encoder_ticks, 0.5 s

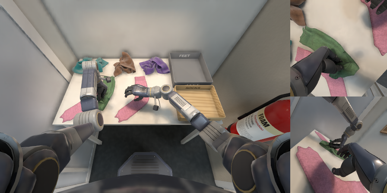R joints 21 32 -64 59 107 -45 -91, 494 89 865, 12 56 -82, 17 80 57, 50, tips 15 14 125, 21 79 126, 4 79 125, -13 80 122, -27 82 110. L joints 6 42 7 48 -8 -94 -35, 505 297 833, -62 28 -74, -67 30 68, 0, tips 15 -36 126, 22 -51 126, 4 -50 126, -13 -47 121, -28 -49 110. Torso joints 662. Base. Head 0 58. Camera 103 0 1508, 53 0 -85, 0 -100 0
2292,2412,1322,2725,3262,1532,1014,50,15,14,125,21,79,126,4,79,125,-13,80,122,-27,82,110,2115,2527,2132,2592,1953,979,1644,0,15,-36,126,22,-51,126,4,-50,126,-13,-47,121,-28,-49,110,662,0,0,2048,2047,2708

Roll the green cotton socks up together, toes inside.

2293,2412,1322,2725,3262,1532,1015,50,15,14,125,21,79,126,4,80,125,-13,80,122,-27,82,110,2113,2543,2131,2558,1953,997,1650,0,17,-57,119,20,-41,122,4,-44,123,-13,-47,121,-27,-49,110,662,0,0,2048,2047,2708
